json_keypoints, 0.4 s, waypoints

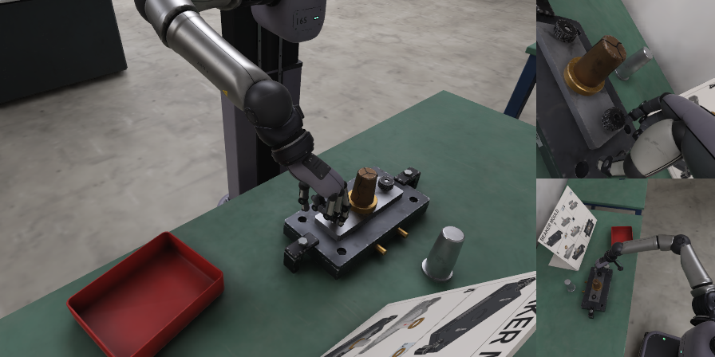R 584 -291 71, 0 1 -100, 89 45 0, 32, tips 13 10 104, 12 73 105, 6 36 62, -8 34 55. Base. Camera 923 -603 515, -66 40 -64, 52 86 1
{"arm": {"points": [583.6, -291.3, 191.0, 560.7, -302.4, 70.9, 606.9, -278.9, 71.1], "thumb": [12.7, 10.0, 104.3], "index": [11.6, 72.5, 105.2], "middle": [5.6, 36.3, 62.3], "ring": [-8.3, 34.0, 55.5]}, "base": [0.0, 0.0, 0.000]}

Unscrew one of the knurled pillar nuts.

{"arm": {"points": [571.3, -277.5, 191.0, 549.3, -288.7, 70.9, 594.3, -265.8, 71.1], "thumb": [12.7, 9.8, 104.3], "index": [12.6, 69.9, 105.0], "middle": [5.6, 36.3, 61.8], "ring": [-8.3, 34.0, 54.8]}, "base": [0.2, 0.2, 0.000]}
